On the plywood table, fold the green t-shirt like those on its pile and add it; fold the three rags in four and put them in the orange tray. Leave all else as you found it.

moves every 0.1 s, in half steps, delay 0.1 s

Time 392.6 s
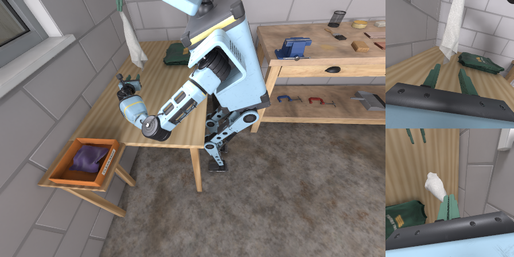C551 R394562512461592503409462486001e469543556 L398633468498503600600500502045e451629356

R498500496513470499500
R498500496513468499500
R497500497514468498500
R497500497514470496500
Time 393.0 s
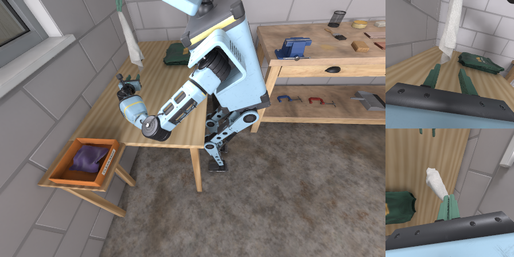C551 R393561511462592503414466462001e468544555 L398633468498503600600500502045e451629356

R497500497512474497500
R498500496510476498500e500494496
R499500498508482499500
R499498498504488500500
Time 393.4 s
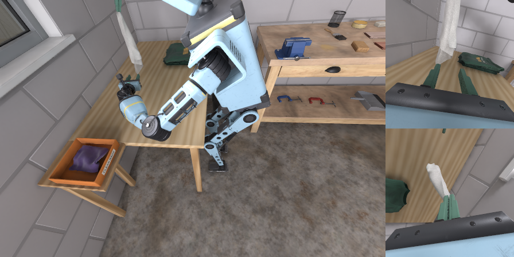C551 R393562511463593504423472442001e467543554 L398633468498504600600500502045e451629356

R497502499502494499500
hold
R500500500
hold
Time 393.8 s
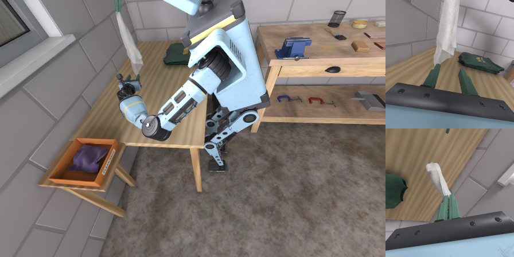C551 R392562511463593504427473437001e467543553 L398633468498503600600500502045e451629356

hold
hold
hold
hold
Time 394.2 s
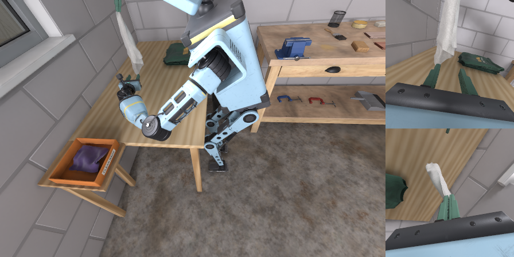C551 R392561511463593504427473437001e467543553 L398633468498503600600500502045e451629356

hold
hold
hold
hold
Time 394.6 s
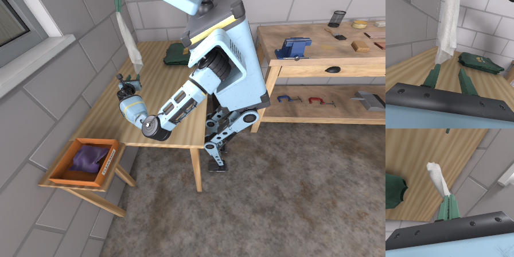C551 R392561511463593504427473438001e467543553 L398633468498503600600500502045e451629356

hold
hold
hold
hold
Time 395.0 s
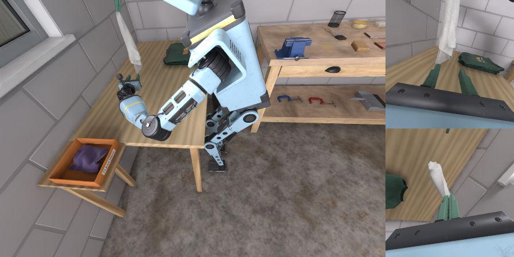C551 R392561511463593504427473438001e467543553 L398633468498503600600500502045e451629356

hold
hold
hold
hold
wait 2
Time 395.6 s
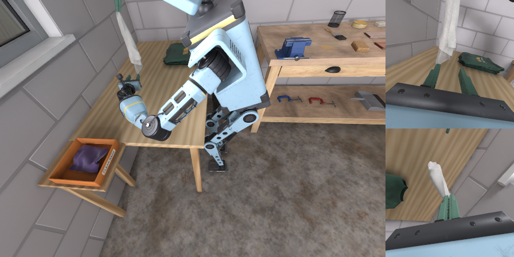C551 R392561511463593504427473438001e467543553 L398633468498503600600500502045e451629356

hold
hold
hold
hold
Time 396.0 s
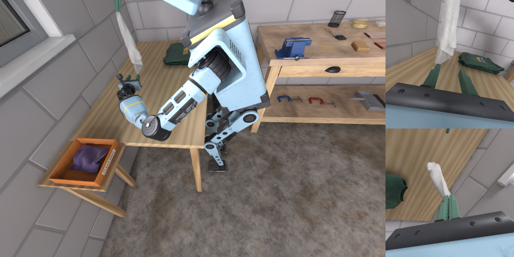C551 R392561511463593504427473438001e467543553 L398633468498503600600500502045e451629356

hold
hold
hold
hold
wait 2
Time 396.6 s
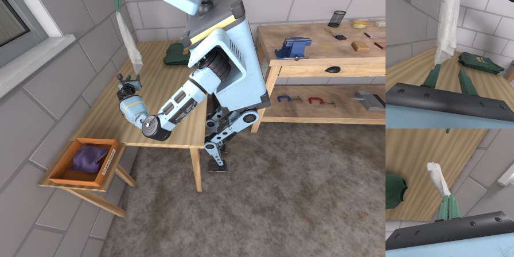C551 R392561511463593504427473438001e467543553 L398633468498503600600500502045e451629356

hold
hold
hold
hold
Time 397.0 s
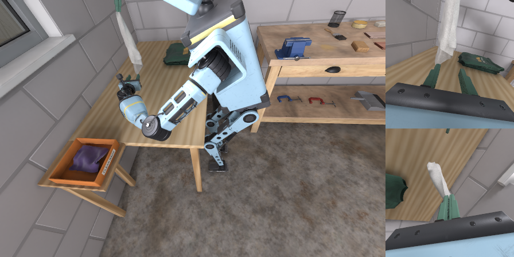C551 R392561511463593504427473438001e467543553 L398633468498503600600500502045e451629356

hold
hold
hold
hold
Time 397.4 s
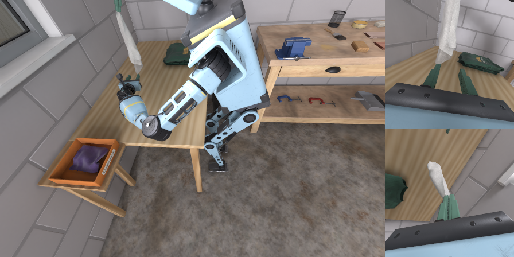C551 R392561511463593504427473438001e467543553 L398633468498503600600500502045e451629356

hold
hold
hold
hold
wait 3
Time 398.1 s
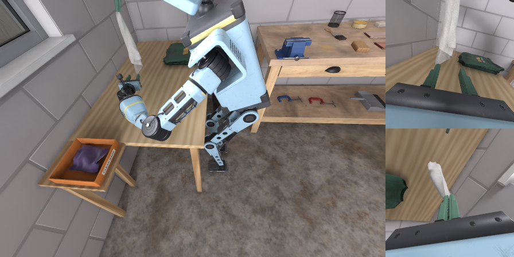C551 R392561511463593504427473438001e467543553 L398633468498503600600500502045e451629356

hold
hold
hold
hold
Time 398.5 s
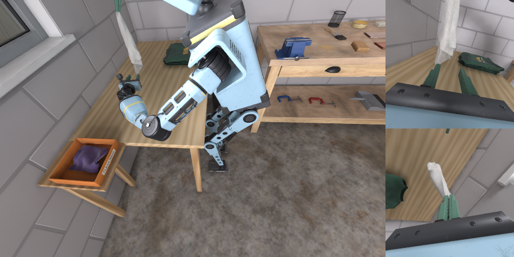C551 R392561511463593504427473438001e467543553 L398633468498503600600500502045e451629356

hold
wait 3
R500500500501498502500
hold
R502500499502496499500 L501498502500502500500
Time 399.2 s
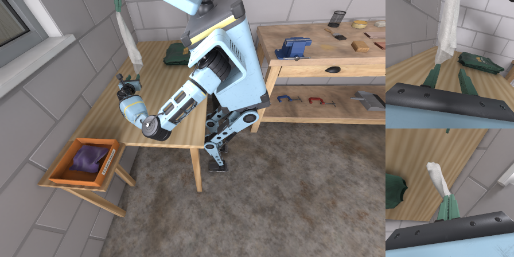C551 R392561511463593504427473437001e467543554 L398633468498503600600500502045e451629356

R502500499502494499500 L502496504
R502500499502492499500 L502496505500504500497
R503500501504488498500 L503496507500504500497
R504500500504484498500 L502494510500504500500
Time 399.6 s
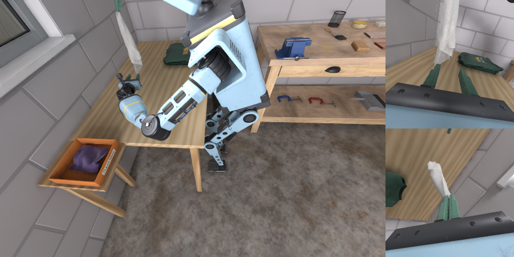C551 R393561510463593504430474434001e468543554 L398632469499503600600500501042e450629357

R504500500504482500500 L503494512500506500500
R506500499506480499500 L505492511500508500500
R506500499506478499500 L506492513500508500500
R506500499506478499500 L505490515500508500500
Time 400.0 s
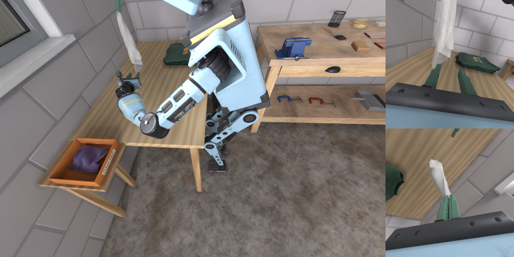C551 R394562510463593502439477424001e468544555 L399631471504503600600500496042e449628359

R506500499506476499500 L505490517499508498500
R506500499508474499500 L505490517499508498497
R506500499508474499500 L507490516500510500500
R508498499508474499500 L506490515501510502500
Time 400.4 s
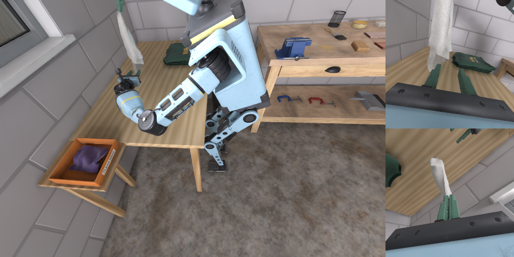C551 R395562510463593500453482414001e468544556 L401629475510504599600500490039e446627362

R508498499505474498500 L506490515500508500500
R506500499505476498500 L505488515500508500500
R504500500506478499500 L504490514500508500500
R506500499506478499500 L504492514500508500497
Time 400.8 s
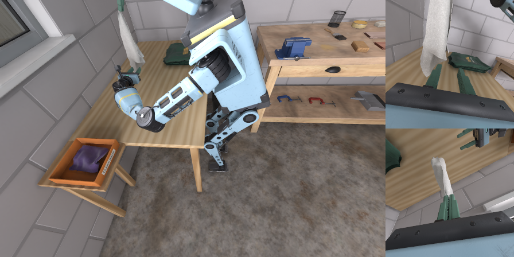C551 R397561510465594498470487405001e468545557 L402626478517504599599500483039e444625366

R506500499504482500500 L504494509500506500500
R504500500504486498500 L504494509500506500500
R502500499504488498500 L503494507
R502500499504490498500 L501496506500502500500
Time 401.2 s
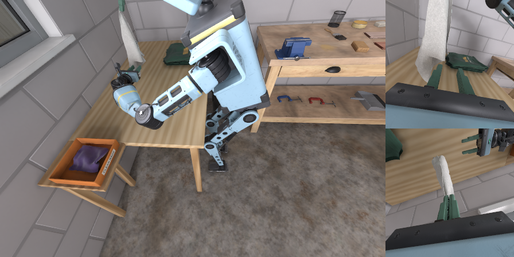C551 R398561510466594497483491402001e469545558 L403625480522503598598500478036e442624369

R502500499503492501500 L500498504500502500500
L502498504
R500500500500498500500 L501498502500502500500
hold
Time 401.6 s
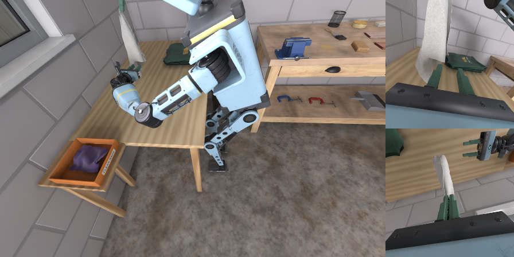C551 R398561510466594497489493401001e469546558 L403624481523503597597500477036e442624371

L500500500
hold
hold
hold
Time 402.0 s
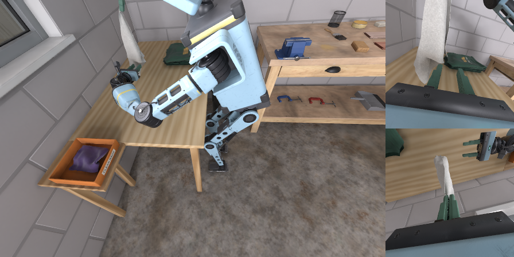C551 R398561510466594496490492401001e468546558 L403624482524503597597500476036e442624371

hold
hold
hold
hold
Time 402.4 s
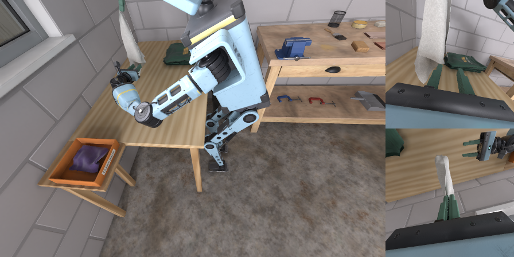C551 R398561510466594496489492401001e468546558 L403624482524503597597500476036e442624371

hold
hold
hold
hold
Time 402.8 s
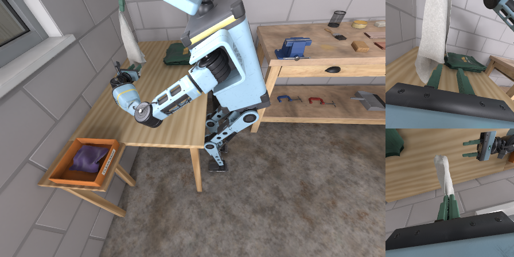C551 R398561510466594496489492401001e469546558 L403624482524503597597500476036e442624371

hold
hold
hold
hold
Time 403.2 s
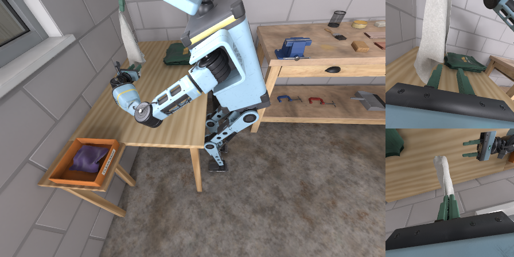C551 R398561510466594496489492401001e469546558 L403624482524503597597500476036e442624371

hold
hold
L503502507e496494502
L505504515
L508506523500502500500
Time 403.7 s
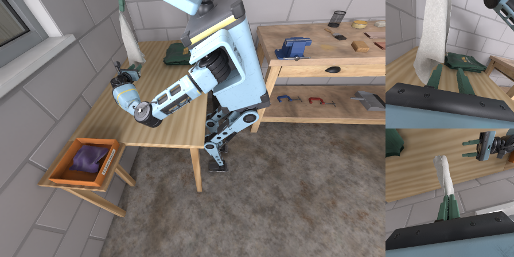C551 R398561510466594496489492401001e469546558 L403624483524503597597500476036e441623371

L508508529500504500500
L509508531
L509506531500502500500
L509506531500502500500
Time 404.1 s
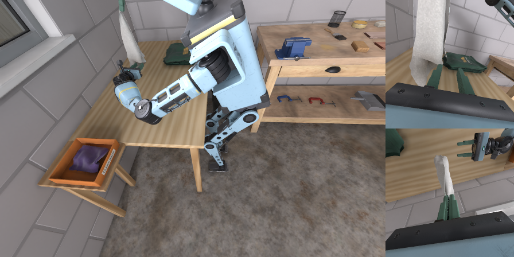C551 R398561510466594496489492401001e469546558 L405626489526503597597500474036e441624376

L509504531500504500500
L509504531
L509504531500502500500
L510502533500502500500
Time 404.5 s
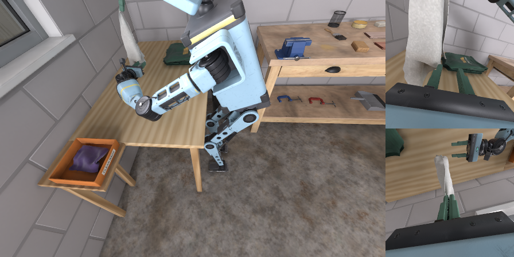C551 R398561510466594496489492401001e469546558 L407627495528503596596500472036e440624382

L510502533
L509502531
L509502531
L509500531
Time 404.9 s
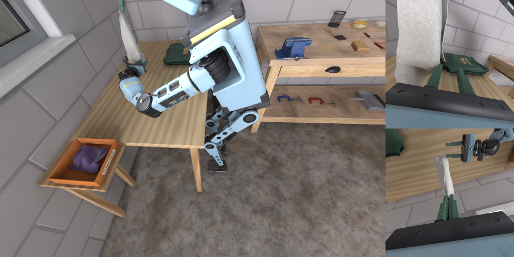C551 R398561510466594496489492401001e469546558 L409627502529503596596500471036e440625387

L509500531
L510500533
L510500533
L509500531
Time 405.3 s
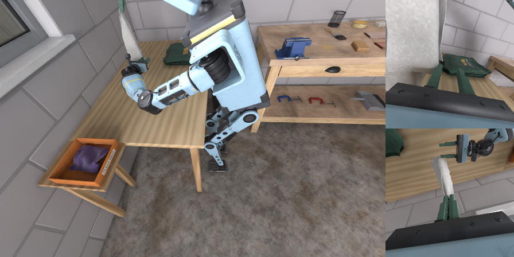C551 R398561510466594497489492401001e469546558 L411627509529503596596500471036e440625393

L508498529
L507492525
L504488520
L502488514
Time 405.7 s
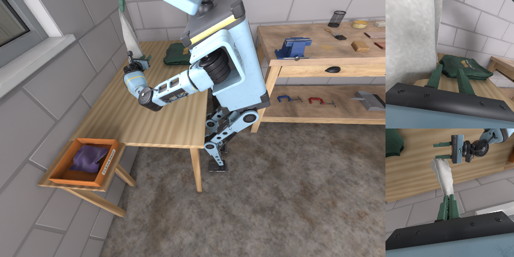C551 R398561510466594496489492401001e469546558 L413626515529503596596500471036e440624398

L502492510
L500496504
hold
hold
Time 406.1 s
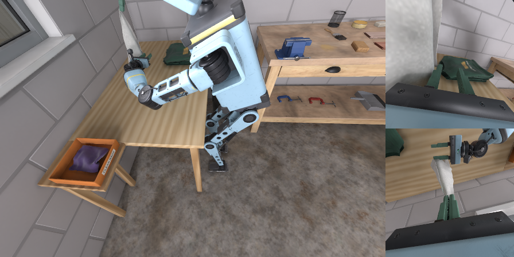C551 R398561510466594496489492401001e469546558 L413625517529503596596500471036e440623400

hold
hold
hold
hold
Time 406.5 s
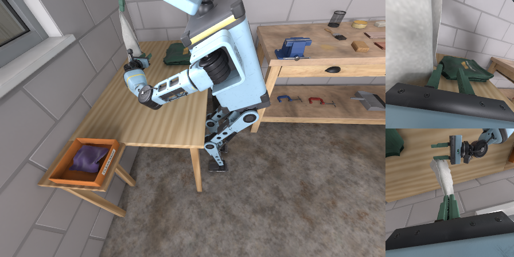C551 R398561510466594496489492401001e469546558 L413625517529503596596500471036e440623400

hold
hold
hold
hold
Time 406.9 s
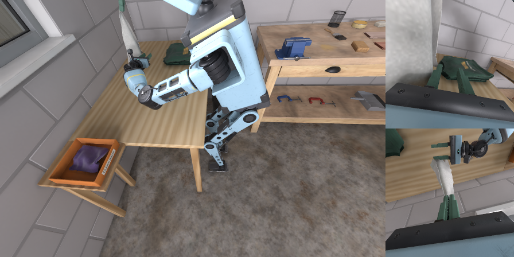C551 R398561510466594496489492401001e469546558 L413625517529503596596500471036e440623400

hold
hold
L500500491500498500500
L499502483500496500500
L498504475500492500500
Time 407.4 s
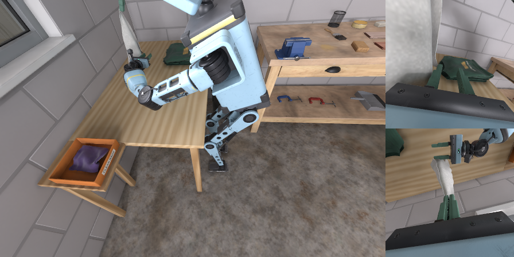C551 R398561510466594496489492401001e469546558 L413625516528503596596500472036e440623399

L501504471500490500497
L501506471500486500500
L499506474500484500500
L500504476500482500500e501502454
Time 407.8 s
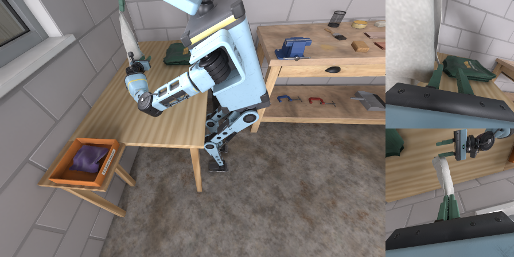C551 R398561510466594496489492401001e469546558 L413626510519504598598500481033e440626390

L501502478500482500500
L502502479500482500500
L501500482501480502497
L502502484500480500497
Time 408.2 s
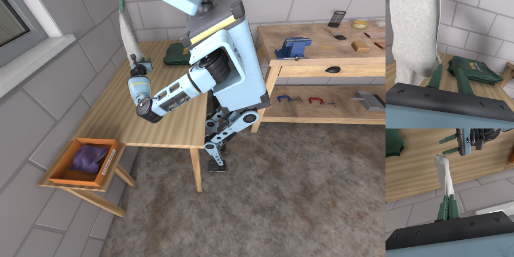C551 R398561510466594496489492401001e468546558 L413627505505504600600500495032e441626381

L503500488500482500500
L503500492500484500500
L502502495500486500500
L501500497500490500500
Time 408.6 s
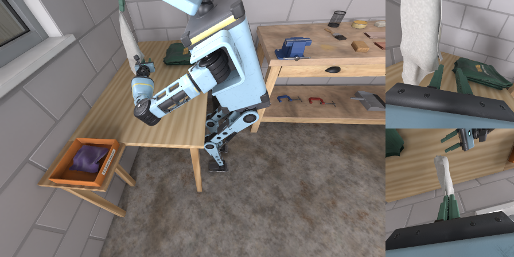C551 R398561510466594496489492401001e468546558 L414627503492504600600500508030e440623375

L501500497500494500500
L499500498500496500500
hold
hold
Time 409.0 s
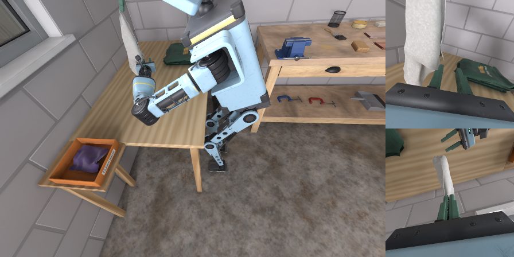C551 R398561510466594496489492401001e468546558 L414627502487504599599500513030e439620373

hold
hold
hold
hold
hold
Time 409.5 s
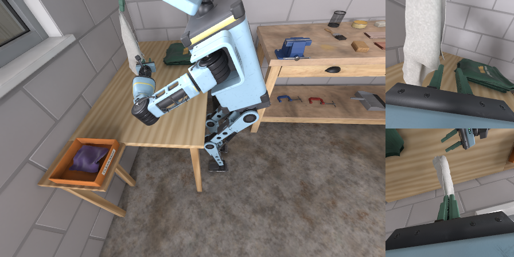C551 R398561510466594496489492401001e468546558 L414627502487504599599500513030e439620373

hold
hold
hold
hold
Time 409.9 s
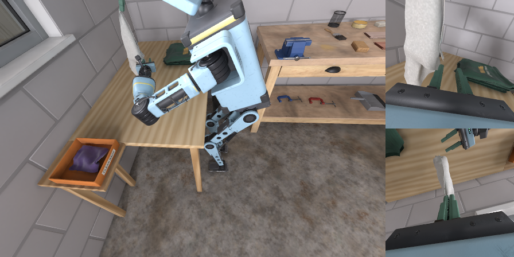C551 R398561510466594496489492401001e468546558 L414627502487504599599500513030e439620373

hold
hold
hold
hold
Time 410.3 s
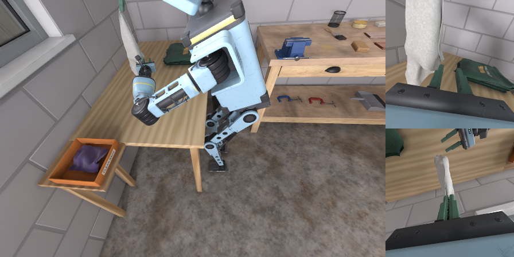C551 R398561510466594496489492401001e468546558 L414627502487504599599500513030e439620373

hold
hold
hold
hold
hold
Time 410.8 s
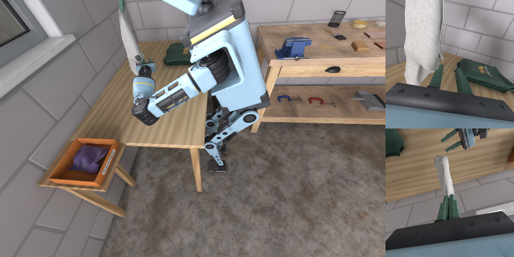C551 R398561510466594496489492401001e468546558 L414627502487504599599500513030e439620373

hold
hold
hold
hold
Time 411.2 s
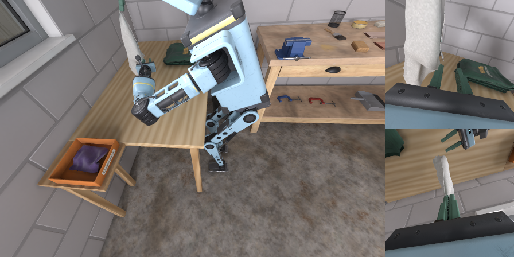C551 R398561510466594496489492401001e468546558 L414627502487504599599500513030e439620373

hold
hold
hold
hold
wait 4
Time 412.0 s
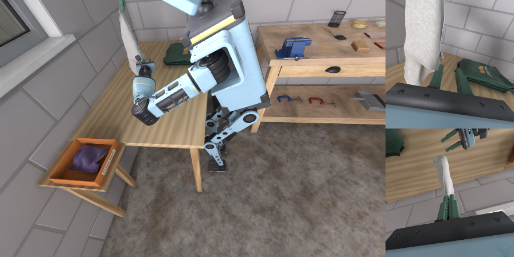C551 R398561510466594496489492401001e468546558 L414627502487504599599500513030e439620373

hold
hold
hold
hold
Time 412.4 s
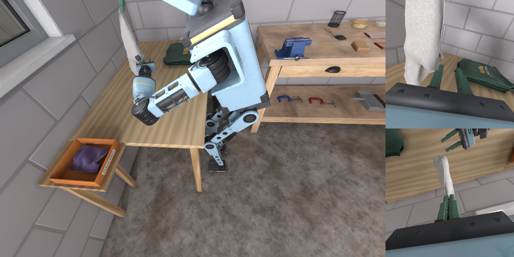C551 R398561510466594496489492401001e468546558 L414627502487504599599500513030e439620373

hold
hold
hold
hold
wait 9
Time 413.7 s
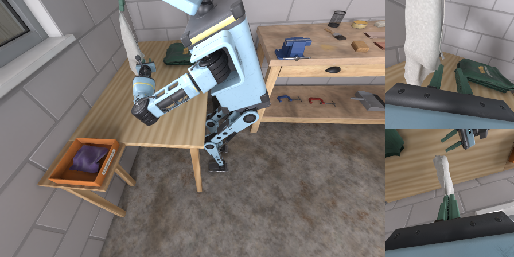C551 R398561510466594496489492401001e468546558 L414627502487504599599500513030e439620373

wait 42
L496502506
L492504512
L488504518
L487504521
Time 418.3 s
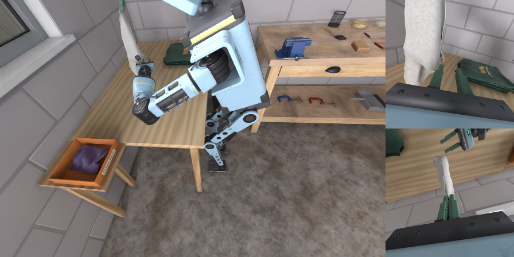C551 R398561510466594496489492401001e468546558 L413628504487504599599500513030e439621375

L489504525
L491504528
L493502529
L497500528
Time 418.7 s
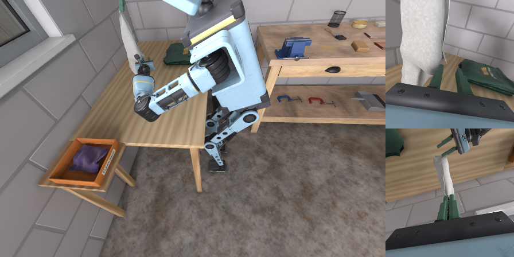C551 R398561510466594497489492401001e468546558 L410628510487503599599500513030e439623381

L498500525
L499498522
L500496515
L500496511
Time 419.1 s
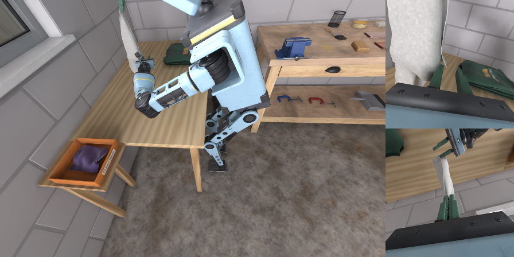C551 R398561510466594497489492401001e468546558 L410628515487503599599500513030e439623386

hold
hold
hold
hold
L502498505
